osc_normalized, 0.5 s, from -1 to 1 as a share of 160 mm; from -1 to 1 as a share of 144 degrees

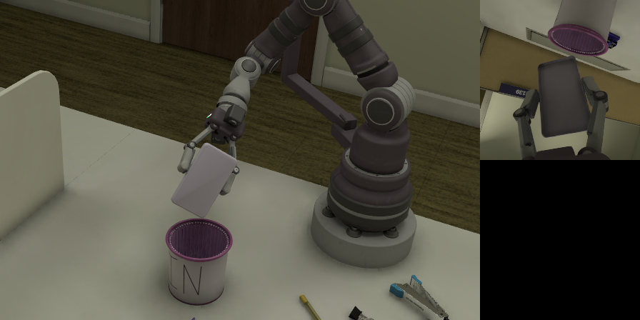R 286 2 170, 55 69 -46, -81 31 -50, 56. Camera 597 838 757, -34 -78 -53, -93 35 8

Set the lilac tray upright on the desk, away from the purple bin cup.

[-0.017, -0.338, 0.014, -0.238, 0.035, 0.003, -0.15]
